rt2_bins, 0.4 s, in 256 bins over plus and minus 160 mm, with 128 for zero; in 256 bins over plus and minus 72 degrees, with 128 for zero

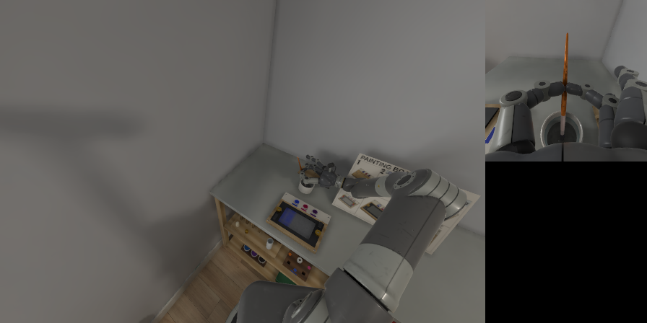R 724 -83 123, 50 85 -18, 86 -51 0, 1, tips 0 -15 159, 30 95 176, 0 9 161, -30 95 176. Base. Camera 23 166 808, 73 9 -68, 12 -99 0

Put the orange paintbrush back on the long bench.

0 125 126 165 127 129 128 255 128 128 128 128 128 128 128 128 128 128 128 128 128 128 128
